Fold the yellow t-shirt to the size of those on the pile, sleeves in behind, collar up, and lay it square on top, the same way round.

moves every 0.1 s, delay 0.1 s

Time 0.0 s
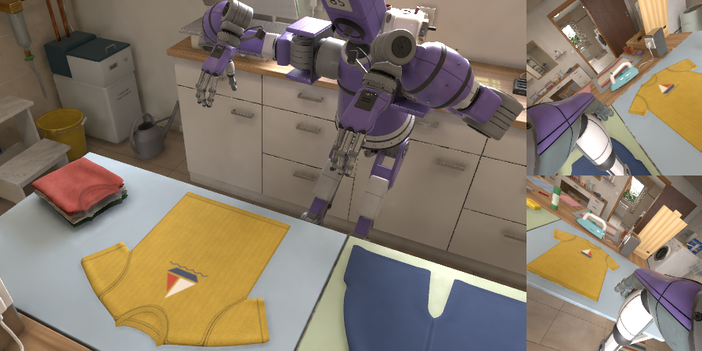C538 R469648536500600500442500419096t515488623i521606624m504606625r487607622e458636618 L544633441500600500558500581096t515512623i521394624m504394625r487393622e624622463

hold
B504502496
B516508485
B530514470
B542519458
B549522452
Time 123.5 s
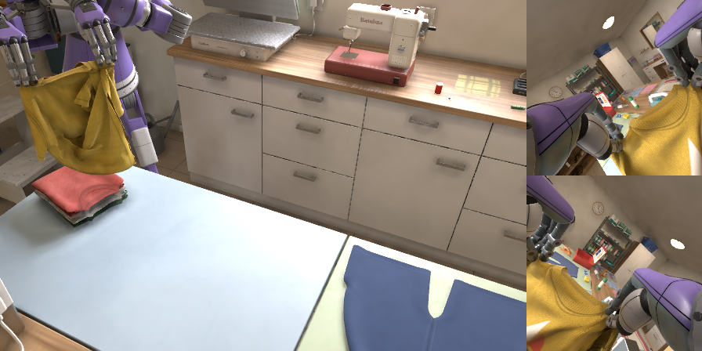C538 R371607477526590466562458434000t514536624i522550626m503549626r488547622e282613529 L404607501525591466454542578000t514463624i522451625m503453625r488453622e433611576

B517535471
B518536470
B519538468
L501500500 B519539468
B519539468
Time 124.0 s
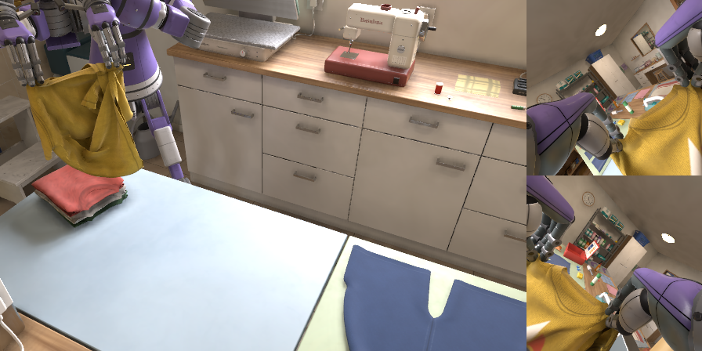C538 R375607477522590463555457428000t514536624i522550626m503549626r488547622e292613539 L410607498521591463463542583000t514463624i522451625m503453625r488453622e447611569

B519539467
B520540466
B520540466
B520542465
B520541466
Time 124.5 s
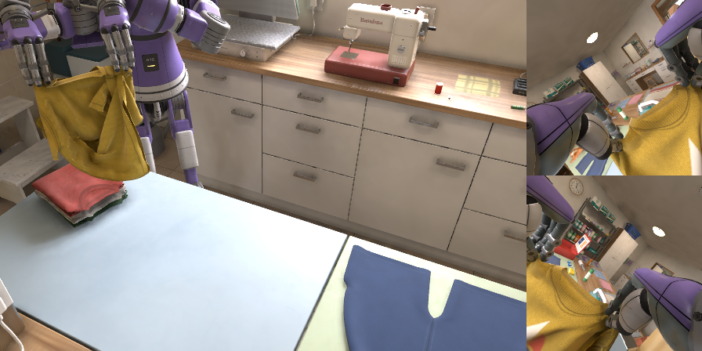C538 R379607476517590461545457422000t514536624i522550626m503549626r488547622e304613548 L417607493517591461474542587000t514463624i522451625m503453625r488453622e462611559

B520541466
B521542465
B521542465
B521542465
B520542466
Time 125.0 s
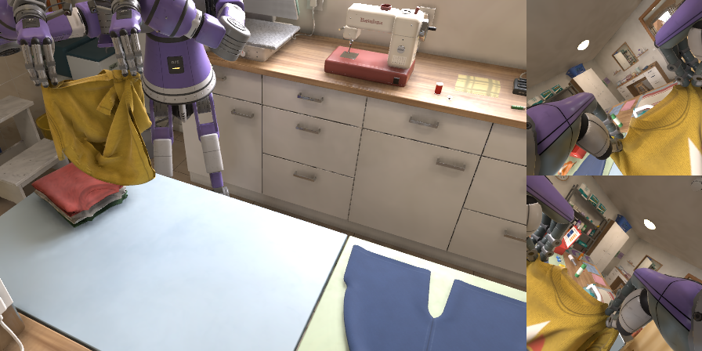C538 R383607475512590459535457417000t514536624i522550625m503549626r488547622e318613556 L423607486512591459485542589000t514463624i522451625m503453625r488453622e476611547

B520542466
B520542465
B520541465
B521541465
B521541466
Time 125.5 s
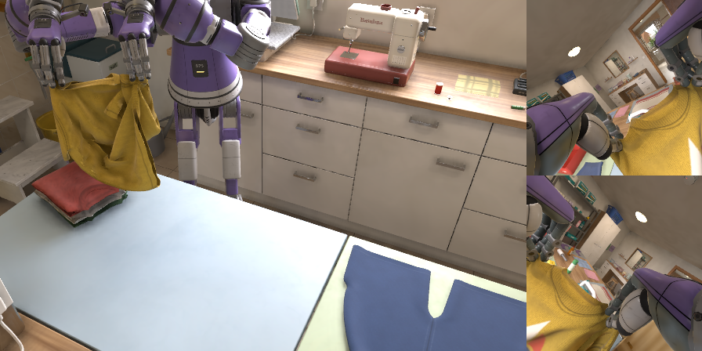C538 R388607474507590458524457413000t514536624i522550625m503549626r488547622e333613562 L428607480506591458496542591000t514463624i522451625m503453625r488453622e488611533

B520541466
B519541466
B519539468
B519539468
B518537469
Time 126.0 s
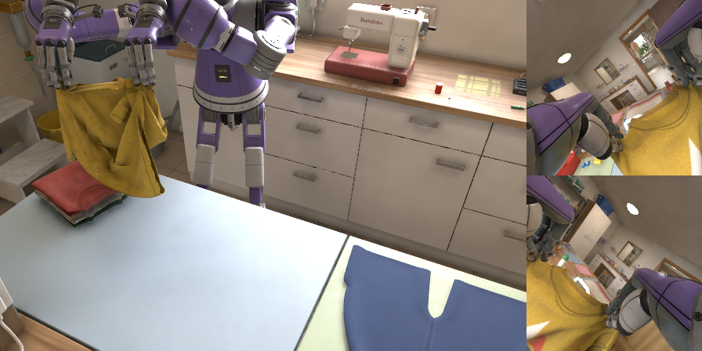C538 R392607472501590457513457411000t513536624i522550625m503549626r488547622e348613566 L433607473501590457508542590000t515463624i522451625m503453625r488453622e499611518

B518537469
B518537470
B517535471
B516534472
Rt507539480 B516534472
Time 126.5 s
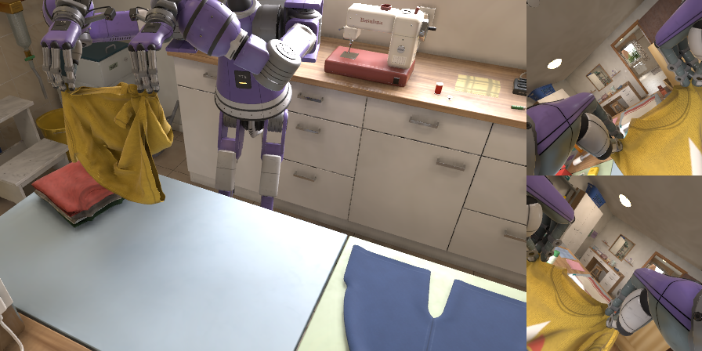C538 R395607469496590457503458410000t513536624i522549625m503549626r488547622e362613568 L436607466496591458518542589000t515463624i522451625m503453625r488453622e507611503

B516533472
B515531474
B515531475
B514530476
B514528476
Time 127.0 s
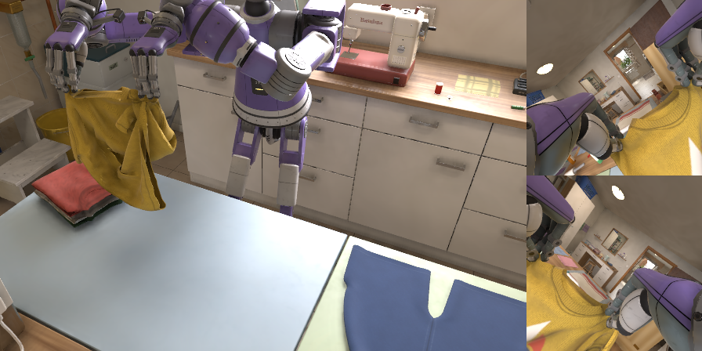C538 R397607467492590458494457410000t513536624i522549625m503549626r488547622e375613569 L438607460492591458526542587000t515463624i522451625m503453625r488453622e512611490

B513527477
B512525479
B511524481
B511523481
B510521482
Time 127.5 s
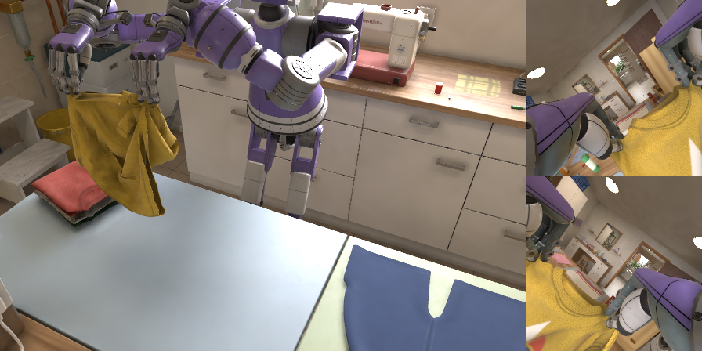C538 R399607465489590459487457410000t513536624i522549625m503549626r488547622e385613568 L439607455489591459533542584000t515463624i522451625m503453625r488453622e515611478

B509520483
B508518486
B508517487
B507515488
B506513489
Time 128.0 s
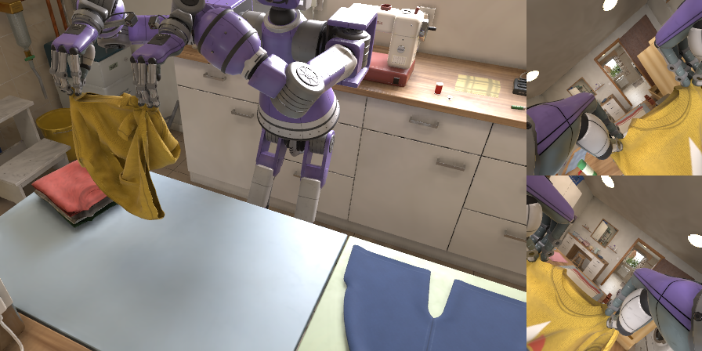C538 R400607464487590459482457411000t513536624i522549625m503549626r488547622e392613567 L440607451487591460538542582000t515463624i522451625m503453625r488453622e517611470

B506511490
B505510491
B504509493
B503507495
B502505496
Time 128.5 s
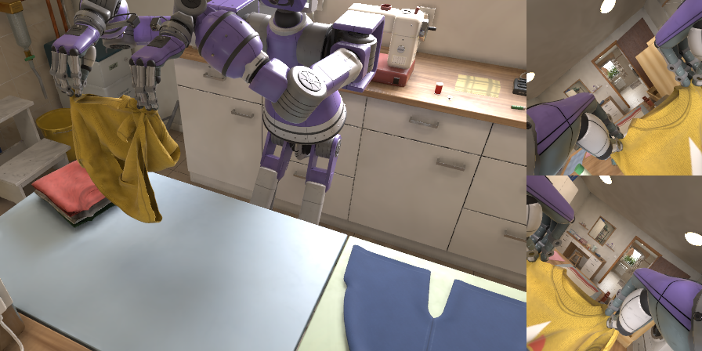C538 R401607463486590460480458412000t513536624i522549625m503549626r488547622e396613566 L440607449485591460540542581000t515463624i522451625m503453625r488453622e518612465

hold
B501501499
hold
hold
hold
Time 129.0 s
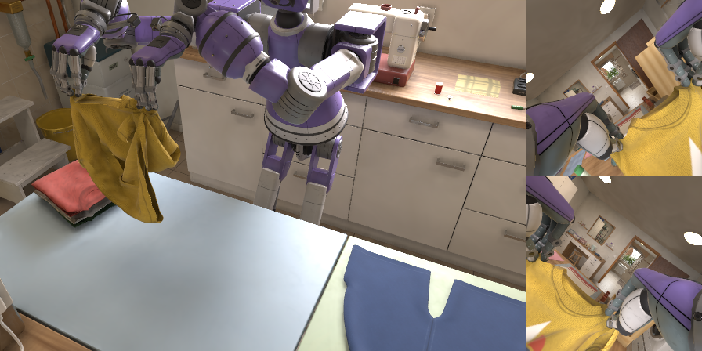C538 R401607463485590460479458412000t512536624i522549625m503549626r488547622e397613566 L439607448485591460541542581000t515463624i522451625m503453625r488453622e518612464

hold
hold
hold
hold
hold
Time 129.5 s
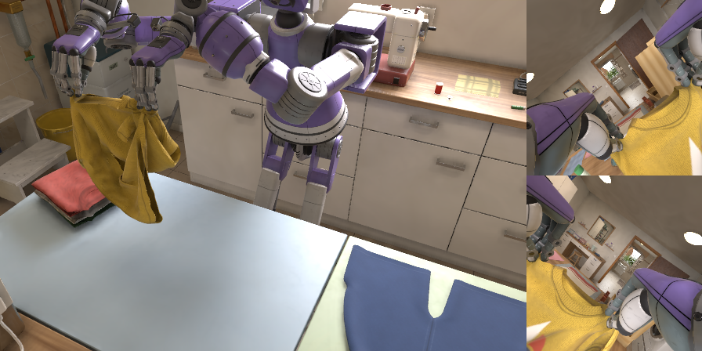C538 R401607463485590460479458412000t512536624i522549625m503549626r488547622e397613566 L440607448485591460541542581000t515463624i522451625m503453625r488453622e518612464

hold
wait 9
R508500495 L507500494e510497494
R516501489500501500500 L515501488500501500500e521494488
R522501484 L522501483500502500500e531490484
R526501482500502500500 L525501480e536488484
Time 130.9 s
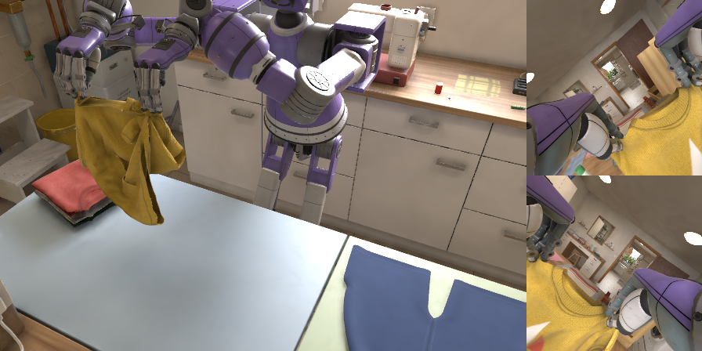C538 R405607460485590460478457412000t513537624i522549625m503549626r488547622e398613563 L443608445485590460541542581000t515463624i522451625m503453625r488453622e522610461

R529502481500502500500 L528501478500502500500e539490485
R530502480500502500500 L529502477e537498487
R531502478500502500500 L531502476501502500500
R533501477500502500500 L532502474501503500500
R534501477500502500500 L533501474
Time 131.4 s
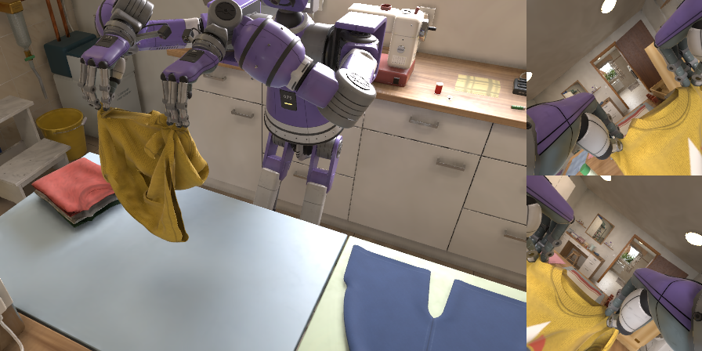C538 R420608449484590461475458413000t513537624i522549625m503549626r488547622e401611549 L458608433483590461544542579000t515463624i522450625m503453625r488453622e541608454

R534502477500502500500 L533502474500502499500
R533501478500502500500 L532501475500502499500
R531501479500502500500 L530501476500502500500
R529502480500502500500 L528502477500502500500
R527502482500502500500 L526502479500502500500
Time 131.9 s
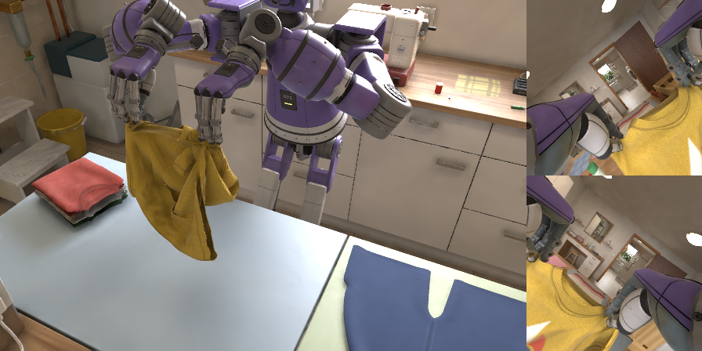C538 R437609437483591462472458414000t513537624i522549625m503549626r488547622e409609532 L475609420482591461547542577000t515463624i522450625m503453625r488453622e559613451

R523501485 L523501482
R518501488500501501500 L518500486500501500500
R510500493 L510500492
R504500497 L504500497
hold
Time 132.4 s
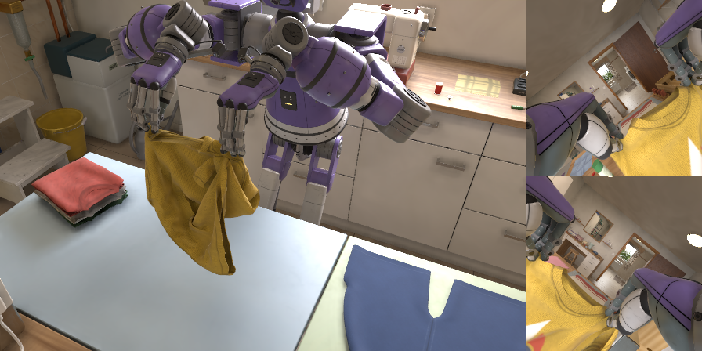C538 R447610431481591462470458414000t513537624i522549625m503549626r488547622e416607522 L484610413482591462549542576000t515463624i522450625m503453625r488453622e569616452

hold
hold
hold
hold
hold
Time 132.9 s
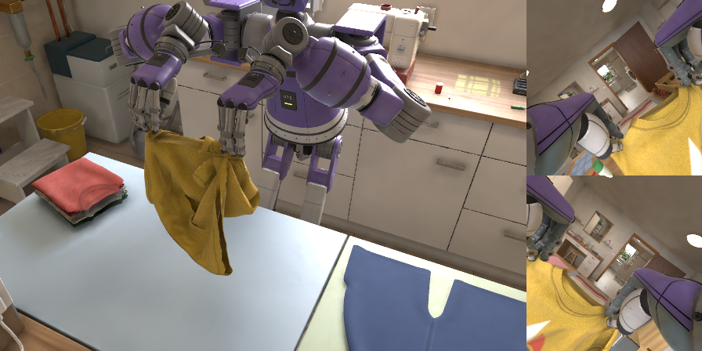C538 R447610431481591462470458414000t513537624i522549625m503549626r488547622e416607522 L484610413482591462549542576000t515463624i522450625m503453625r488453622e569616452

hold
hold
hold
hold
hold
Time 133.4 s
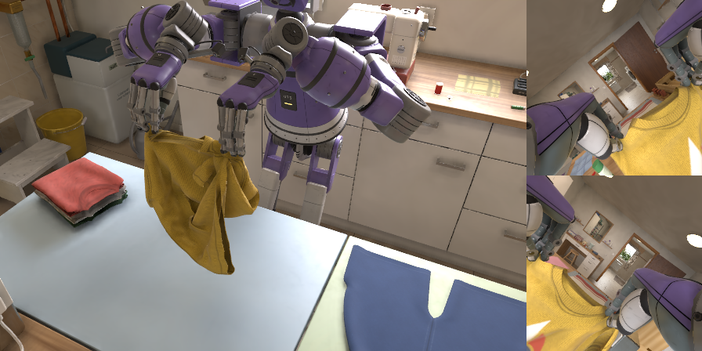C538 R447610431481591462470458414000t513537624i522549625m503549626r488547622e416607522 L484610413482591462549542576000t515463624i522450625m503453625r488453622e569616452

hold
hold
hold
hold
hold
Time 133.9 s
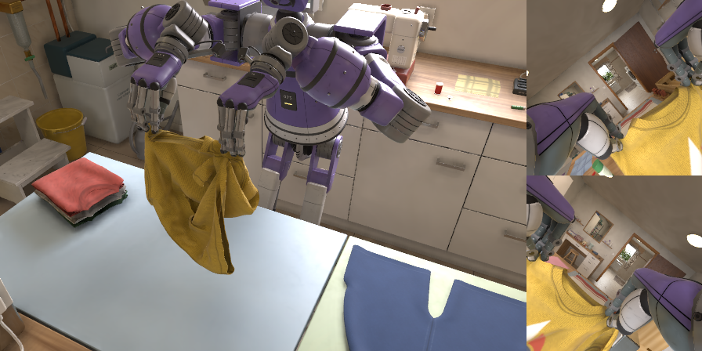C538 R447610431481591462470458414000t513537624i522549625m503549626r488547622e416607522 L484610413482591462549542576000t515463624i522450625m503453625r488453622e569616451

hold
hold
hold
hold
hold
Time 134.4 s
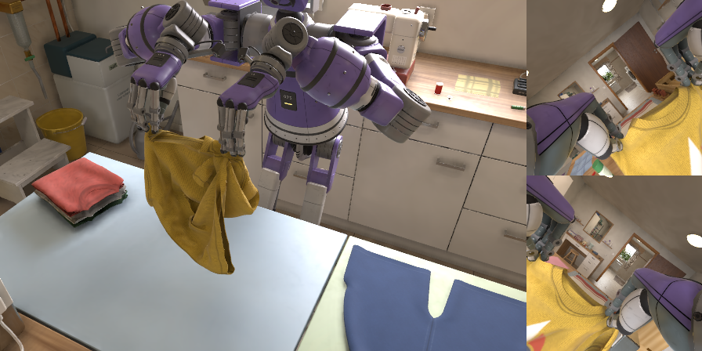C538 R447610431481591462470458414000t513537624i522549625m503549626r488547622e416607522 L484610413482591462549542576000t515463624i522450625m503453625r488453622e569616451

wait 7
R491502495 L492502496
R483504491 L483504491
R477507488 L478507488
R477508488 L477507488
R477508489 L477508488
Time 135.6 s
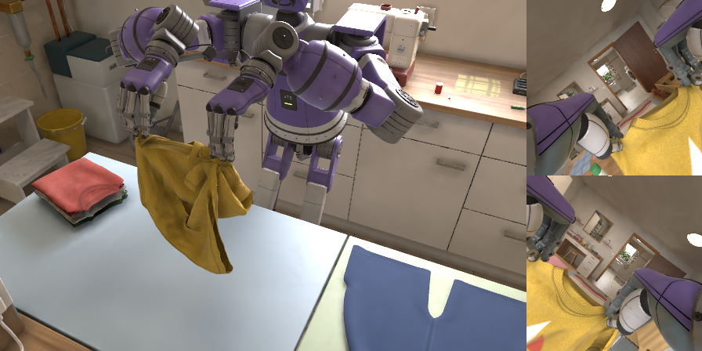C538 R441611428481591462470458414000t513537624i522549625m503549626r488547622e416608523 L478611410482591462549542577000t515463624i522450625m503453625r488453622e564616451

R477509490 L478509489
R478510490 L479511490
R479512491 L479513492
R481513493 L481514493
R483515495 L483514494
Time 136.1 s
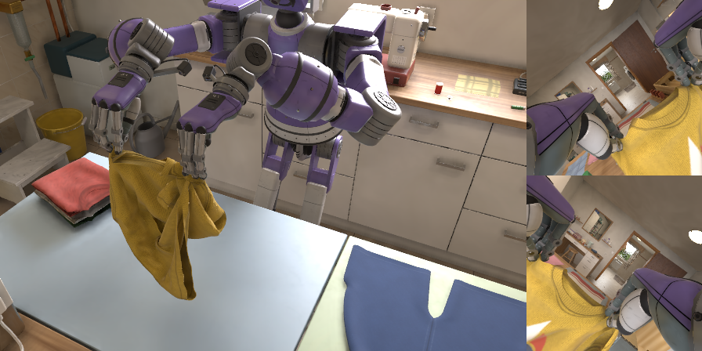C538 R429616422481591462470458414000t513537624i522549625m503549626r488547622e414611525 L466617404482591462549542577000t515463624i522450625m503453625r488453622e554617451

R486516496 L487516496
R490518497 L490517498
R496519499 L496519500
R501520503 L500520503e506509500
R506522509 L506523508
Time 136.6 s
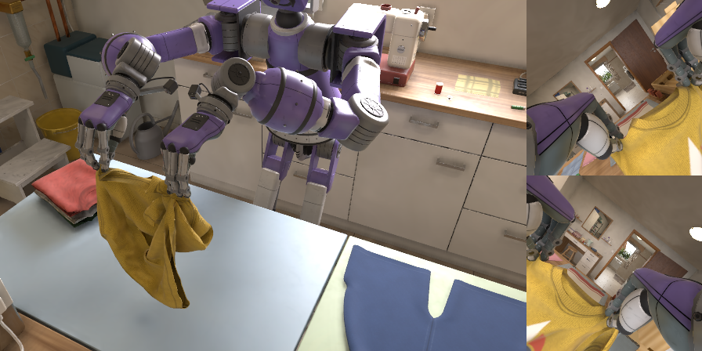C538 R423625420481591462470458414000t513537624i522549625m503549626r488547622e412616527 L460625403482591462549542577000t515463624i522450625m503453625r488453622e550622452

R510526515 L511526514
R515528521 L516528520
R519531526 L520530526
R523532529 L522532530
R525534532 L524534532e530519505
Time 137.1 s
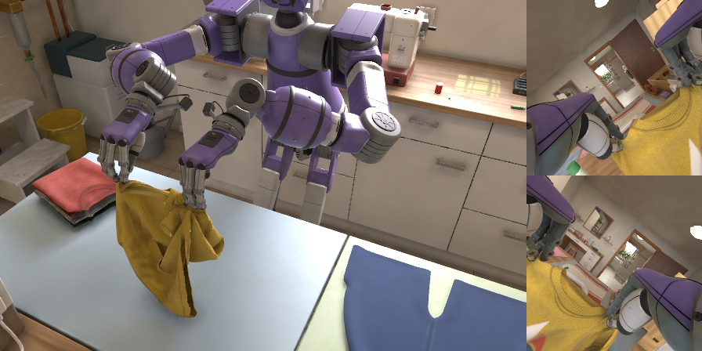C538 R429639429481590462470457414000t513537624i522549625m503549626r488547622e409623533 L466639411481590462549543576000t515463624i522450625m503453625r488453622e559631453

R525533533 L525534532e529517506
R524534532 L525534532e528518508
R523534529 L523534530e525518510
R521532526 L521532526e523516510
R519528520e498499502 L518528521e520513509
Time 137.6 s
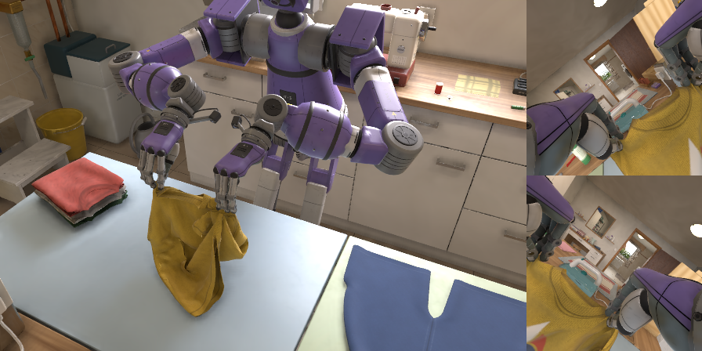C538 R442657445481590461470457415000t513537624i522549625m503549626r488547622e406633540 L479657427481590461549543576000t515463624i522450625m503453625r488453622e574641456

R517524515e496467493 L515524515e516510508
R514519511500500499500e498441484 L513519511
R515521511e509429473 L515521511
R516522510e523429464 L517522510
R517523510e537437458 L519523509
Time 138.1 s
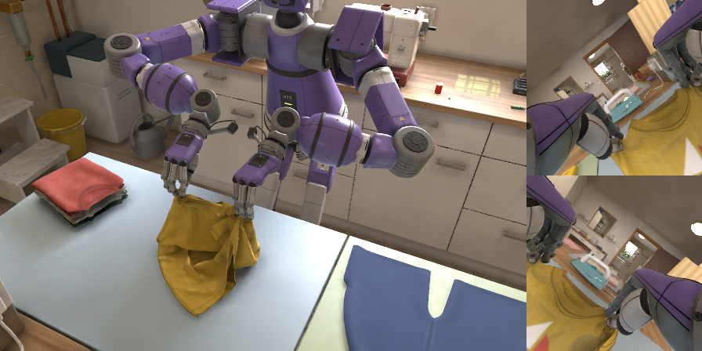C538 R451669453482590461471457415000t513537624i522549625m503549626r488547622e407616535 L487669436482591462549542576000t515463624i522450625m503453625r488453622e583646461

R519526510502501500500e544457457 L523525509
R522527509e542481461 L526527508
R526527508501501500500e536503466 L527528507
R527526506e530516472 L526526505
R527527505 L526526504
